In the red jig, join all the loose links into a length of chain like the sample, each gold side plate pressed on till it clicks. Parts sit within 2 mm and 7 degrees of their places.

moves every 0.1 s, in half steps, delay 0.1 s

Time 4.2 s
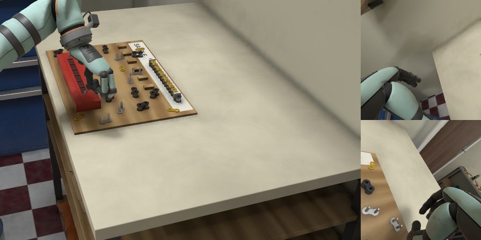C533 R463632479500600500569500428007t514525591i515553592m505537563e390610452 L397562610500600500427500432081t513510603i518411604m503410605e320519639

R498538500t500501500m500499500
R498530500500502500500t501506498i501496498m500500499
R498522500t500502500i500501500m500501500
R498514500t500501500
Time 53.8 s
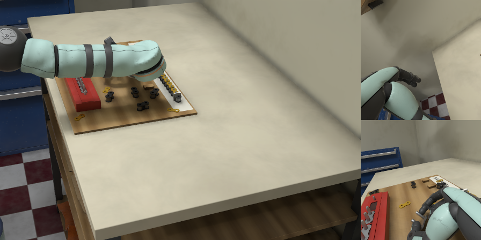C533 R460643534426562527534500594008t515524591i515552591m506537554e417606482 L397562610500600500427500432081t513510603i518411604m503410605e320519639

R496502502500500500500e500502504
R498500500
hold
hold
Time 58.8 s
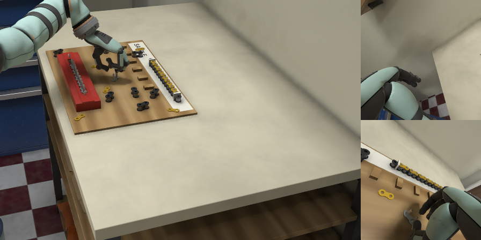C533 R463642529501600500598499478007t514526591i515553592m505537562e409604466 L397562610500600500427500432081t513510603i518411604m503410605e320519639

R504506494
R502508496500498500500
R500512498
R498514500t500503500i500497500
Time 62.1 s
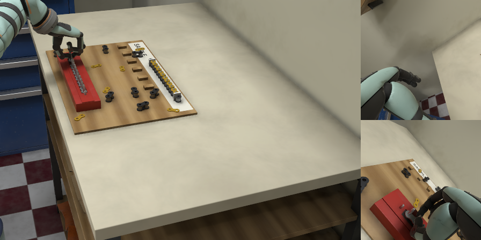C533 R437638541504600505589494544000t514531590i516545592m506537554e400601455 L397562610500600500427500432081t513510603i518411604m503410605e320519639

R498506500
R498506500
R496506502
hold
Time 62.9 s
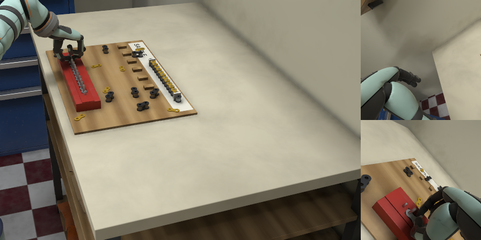C533 R437640541503600505589495545000t514531590i516545592m506537554e400602455 L397562610500600500427500432081t513510603i518411604m503410605e320519639

R498502500t500501500i500499500
Rt500499500i500501500
Rt500499500i500502500
Rt500498500i500502500
Rt500497500i500503500
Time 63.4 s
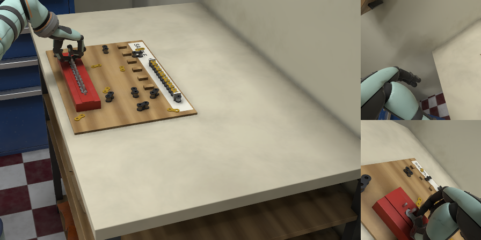C533 R437640541503600505589495545000t514530590i516546592m506537554e400602455 L397562610500600500427500432081t513510603i518411604m503410605e320519639

R498498500t500495500i500504500
R496494500t500497500i499505500m500500502
R496486500t500499500m500500505
R498476500
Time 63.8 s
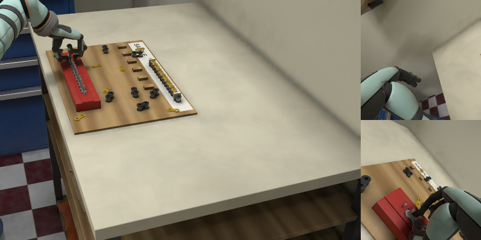C533 R437639541504600505589495545005t514526590i516551592m506537555e400601455 L397562610500600500427500432081t513510603i518411604m503410605e320519639

R498468500m500500505
R498466500m500500504
R498478500
hold
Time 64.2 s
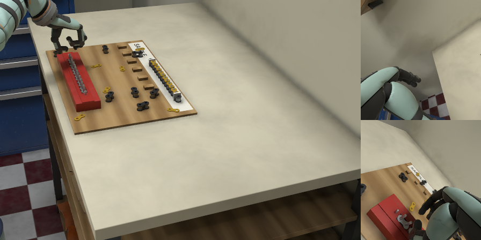C533 R437632541504600505589495545005t514527590i515552592m506537561e402597454 L397562610500600500427500432081t513510603i518411604m503410605e320519639

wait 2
Rt500499501i499502501
Rt501493508i498509509
Rt500483514i497522514
Rt499470513i498531511
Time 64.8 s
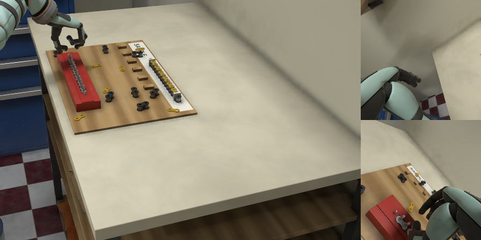C533 R437632541503600505589495545011t514523594i514557598m506537562e402596454 L397562610500600500427500432081t513510603i518411604m503410605e320519639

Rt499472507i500527503
Rt499479500
Rt499489498i501506498
hold
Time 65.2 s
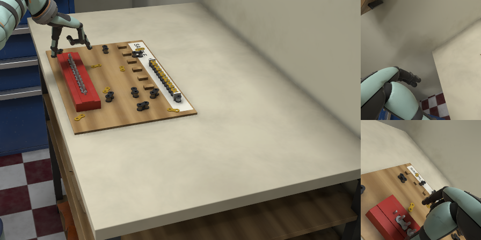C533 R437632541503600505589495545057t513493604i513588604m506537562e402596454 L397562610500600500427500432081t513510603i518411604m503410605e320519639

hold
R508500494500506500500t500509501i500495501
R524500485498514500500t500511501i500490500
R547502473498524500500t500513501i500488500
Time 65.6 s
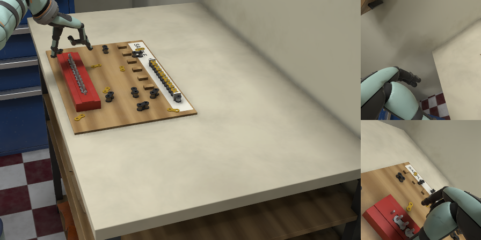C533 R439632540503600505591495542054t513494604i513583606m506537562e402596454 L397562610500600500427500432081t513510603i518411604m503410605e320519639

R571502460498534500500t500512500i500492499
R591500448498544502500t500512500i500492499
R603500442498552502500t500512500i500489500
R609500440498556502500t500512500i500487500
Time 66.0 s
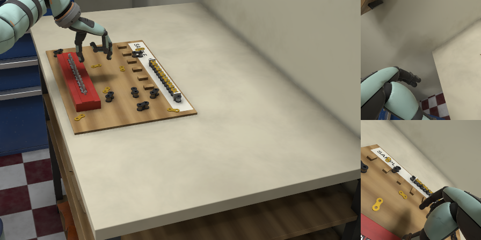C533 R456632530502600502599497515033t513508605i513571605m506537562e404595455 L397562610500600500427500432081t513510603i518411604m503410605e320519639

R611500437498556502500t500510500i500488500
R605500440498552500500t500508500i500495500
R597504444498548500500t500502500i500495500
R577512456498540500500t500503500
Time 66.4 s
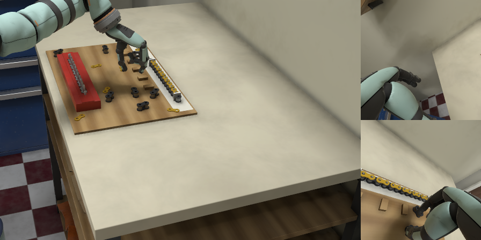C533 R480632517500600501597500475016t513520605i513559605m506537562e410594462 L397562610500600500427500432081t513510603i518411604m503410605e320519639

R555520469498528500500t500503499i500495499
R530526481498516498500t501512497i501489497m500500498
R510528492t500502500i500498500m499500500
R502520498500502498500t500506499i500495499m500500499
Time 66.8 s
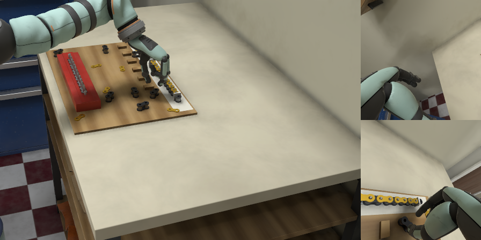C533 R491637511499600500590501457006t513526603i514551604m506537561e415596469 L397562610500600500427500432081t513510603i518411604m503410605e320519639

R498512500t499496501i499506501m500500501
R498506502m500500501
hold
Ri500502501
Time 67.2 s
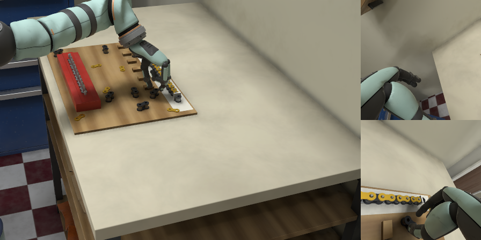C533 R491640511500600500590500457009t513524604i513555605m505537562e414598470 L397562610500600500427500432081t513510603i518411604m503410605e320519639

hold
R496500498
R494504500
R494506500498502500500
R496510500
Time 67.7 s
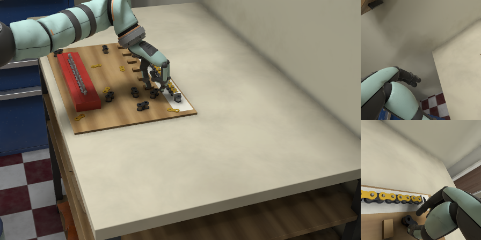C533 R491640511500600500590500457011t512523604i513556605m505537562e414598470 L397562610500600500427500432081t513510603i518411604m503410605e320519639

R498514500t500502500i500497500
R498512500t500505500i500495500
R498510500i500494500
Ri500494500
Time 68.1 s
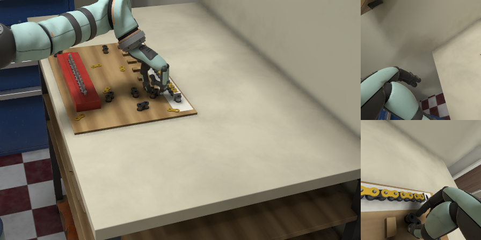C533 R491643511500600499590500456007t513526604i513553606m505537562e414599470 L397562610500600500427500432081t513510603i518411604m503410605e320519639

R496502500t500504500i500494500
Ri501494500
Rt500504500
R498500500t500502499i501495498
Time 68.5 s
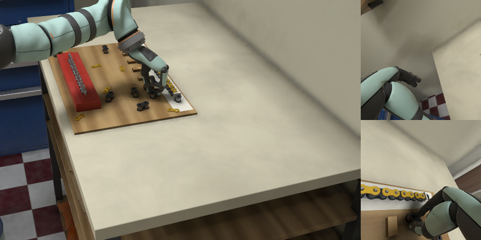C533 R490643511500600499590500456001t513529605i513548606m505537562e414600470 L397562610500600500427500432081t513510603i518411604m503410605e320519639

Rt501504499i501494498m500500498
Rt501503499i501495498m500500497
R494492500500498498500i500496499
R484480496500494498500m500500497
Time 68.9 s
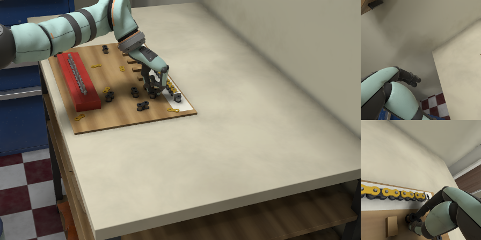C533 R490643511500600499590500456001t513528605i514547606m505537560e414600470 L397562610500600500427500432081t513510603i518411604m503410605e320519639

R462466489500480500500
R436454483500464502500
R401456476500446502500e436450403
R377466473500434502500e408462396
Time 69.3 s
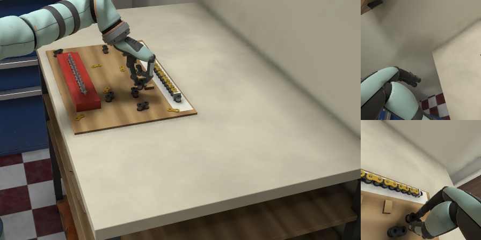C533 R480635508500600500597499475001t513528605i513547606m505537558e409593460 L397562610500600500427500432081t513510603i518411604m503410605e320519639

R375480475498432502500e398484412
R389492477498438502500t500505498i501496498m500500499e400500434
R420500480500456502500t500507498i501494498
R450502487500472502500m500500498
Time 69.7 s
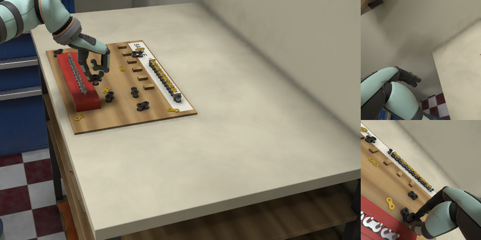C533 R455631503501600499597500522001t513528604i514547606m505537558e388590441 L397562610500600500427500432081t513510603i518411604m503410605e320519639

R476504495
R492506498t501505499
Rt501504499i501495498
Rm500500501
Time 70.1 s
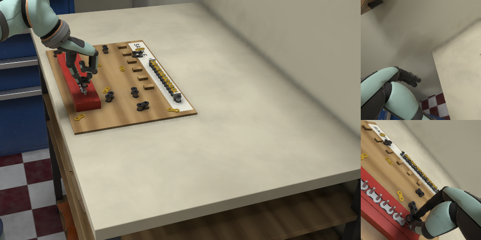C533 R451632502500600499595500530000t513529604i513547606m505537556e381590438 L397562610500600500427500432081t513510603i518411604m503410605e320519639

Ri501495499
R498500500500498500500t500505499
hold
hold
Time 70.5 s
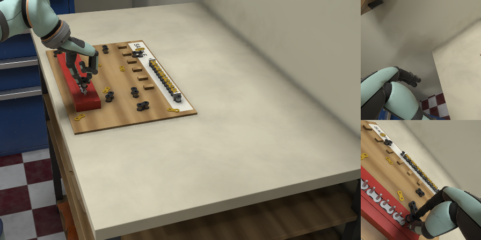C533 R451632501500600499595501531000t513529604i514547606m505537557e381590438 L397562610500600500427500432081t513510603i518411604m503410605e320519639

R496506500498502494500
R496512500498504490500
R498518500500504492500
R498520502
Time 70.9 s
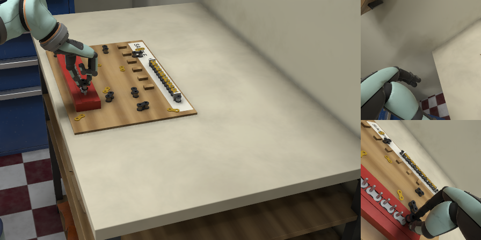C533 R451634501504600498596497529000t513529605i514547606m505537557e380592438 L397562610500600500427500432081t513510603i518411604m503410605e320519639

R498518502
R498516500
R498510498
hold
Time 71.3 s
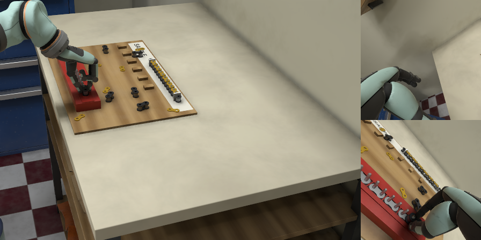C533 R451637502505600498596496529000t513529605i514547606m505537557e379595439 L397562610500600500427500432081t513510603i518411604m503410605e320519639

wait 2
Rt501503499i500497499
R498504500t499500500i500501500
Rt500499500
R498502500t500498500i500502500
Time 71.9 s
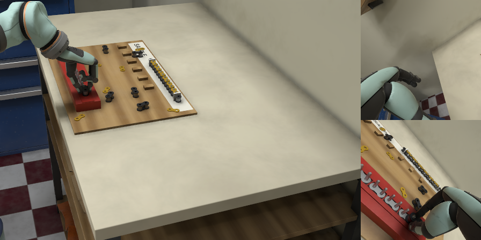C533 R451638502505600498596496529002t512528605i514548606m505537557e379595439 L397562610500600500427500432081t513510603i518411604m503410605e320519639

R498498500t500497500i500502500
R498494500t500499500i500499500
R496488500t500495500i499506500
R498484500t500494500i499508499m500500502
R504478500500506500500t500496500m500499503
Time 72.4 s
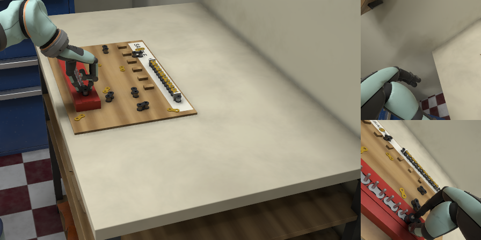C533 R451636502505600498596496529005t512526605i514549606m505537557e379595438 L397562610500600500427500432081t513510603i518411604m503410605e320519639

R514476498500516500500t500499500m500499503
R534484493500536500500i500502500m500499503
R554494491502556502500m500500502
R574502488502574502500
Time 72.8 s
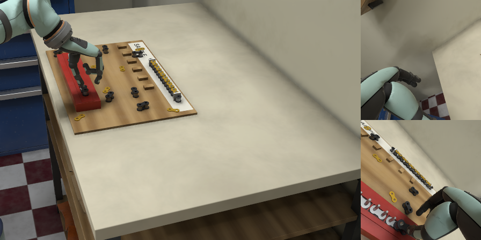C533 R455632501504600498599496515012t512522605i513557605m505536560e384592440 L397562610500600500427500432081t513510603i518411604m503410605e320519639

R588504484502586502500i500499500m500501501
R590508484502590500500
R584516484502584500500
R566524486502566500500
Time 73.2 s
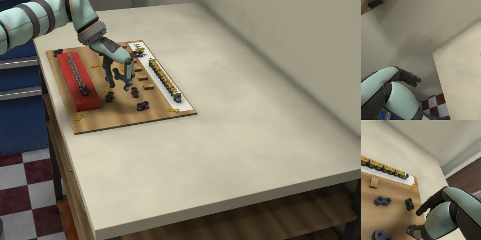C533 R474633498500600499589499455012t512522605i513556605m505536562e403590452 L397562610500600500427500432081t513510603i518411604m503410605e320519639

R544528491500546498500
R522524495500526498500
R506516500
hold
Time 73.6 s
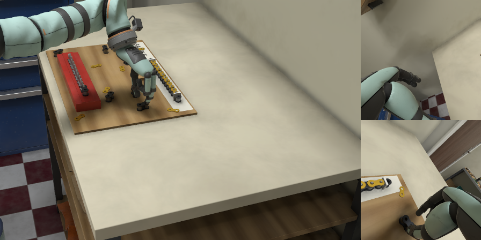C533 R485638495499600500567500425012t512522605i513556605m505537562e412594464 L397562610500600500427500432081t513510603i518411604m503410605e320519639

hold
hold
R496510500
R496518500500502500500t501504500i500497500
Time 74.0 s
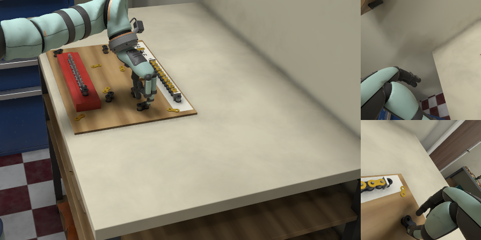C533 R485639496500600500566500425012t512522605i513556605m505537562e412595464 L397562610500600500427500432081t513510603i518411604m503410605e320519639

R496518500t500506500i500495500
R496514500i500495500
R496508500t500505500i500494500
Rt500505500i500494500
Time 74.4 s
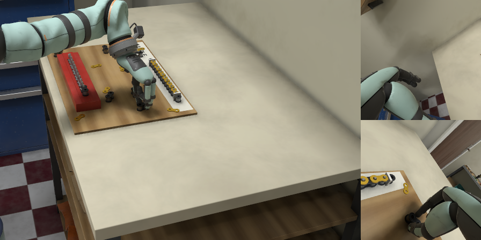C533 R484643495500600500566500425005t513527605i513552606m505537562e411596465 L397562610500600500427500432081t513510603i518411604m503410605e320519639

Rt500505500i500494500
Rt500503500i500498500
Rt500505498i501494498
Rt500506497i501493497m500500497
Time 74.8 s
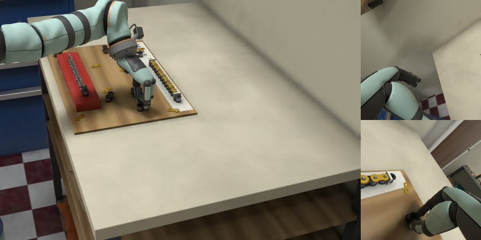C533 R484643496500600500566500425000t513530605i513549606m505537562e411597465 L397562610500600500427500432081t513510603i518411604m503410605e320519639

R498500500t500508497i501491497
R496494502500498498500t501508498
R490484502500492498500m500500497
R474468509500478500500
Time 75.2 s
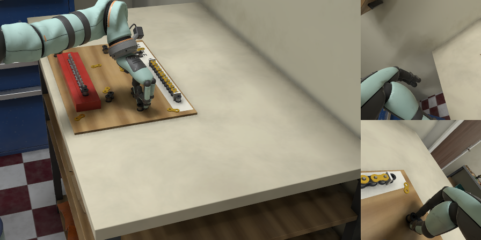C533 R484643496500600500566500425000t512530604i513547606m505537559e411596464 L397562610500600500427500432081t513510603i518411604m503410605e320519639

R456456515500462500500
R435456524500442500500m500500498e459464439
R417462530500424502500e444474435
R407478534498414502500
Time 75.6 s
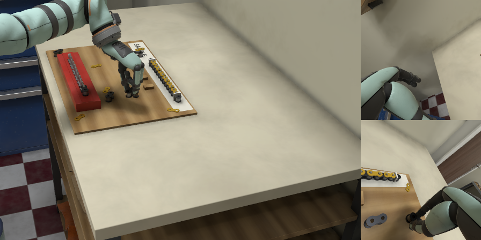C533 R475635499501600500585499447000t512530605i513547606m505537557e405590455 L397562610500600500427500432081t513510603i518411604m503410605e320519639

R405490534498412502500
R413496530500420502500
R427500526500432502500
R448502519500452502500
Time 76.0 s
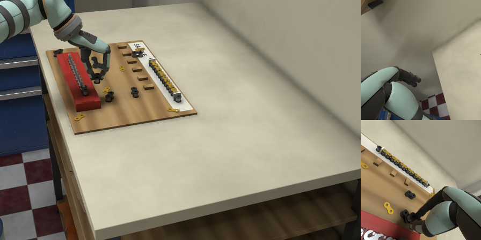C533 R456631506500600499600500508000t512530605i513547606m505537556e391590443 L397562610500600500427500432081t513510603i518411604m503410605e320519639

R468502511500472502500
R484504504500486500500
R494506502
hold
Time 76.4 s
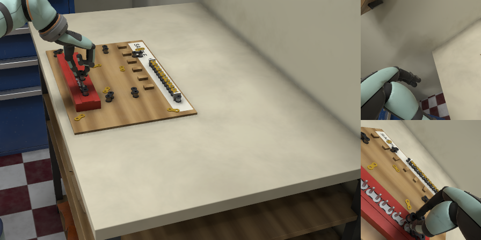C533 R448632509500600499595500532000t512530605i513547606m505537556e385591440 L397562610500600500427500432081t513510603i518411604m503410605e320519639

hold
hold
R496506500502506498500
R496512500504512496500
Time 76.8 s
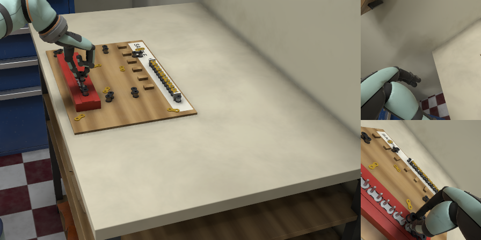C533 R448632509501600499595500532000t512530605i513547606m505537556e385591440 L397562610500600500427500432081t513510603i518411604m503410605e320519639

R496516502
R498520502
R498520500
R498516500
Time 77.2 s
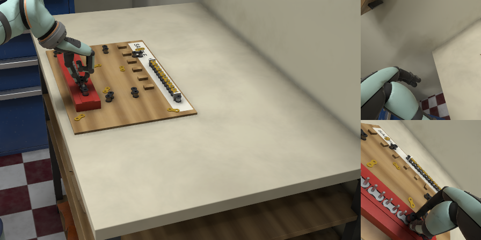C533 R448636509502600500596498527000t512530605i513547606m505537556e384594440 L397562610500600500427500432081t513510603i518411604m503410605e320519639

hold
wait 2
R498504500t502506499i501495499
Rt500502500i500498500
Rt500499500i500501500
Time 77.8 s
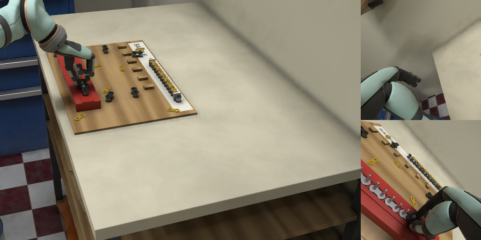C533 R448637509502600500596498527000t512530605i513548606m505537556e383595441 L397562610500600500427500432081t513510603i518411604m503410605e320519639

R498502498
R498500498t500498499i500502499
R498496500t500501500i500499500
R496490500t500498500i500502500
R498484500500502500500t500493500i499507500m500500502
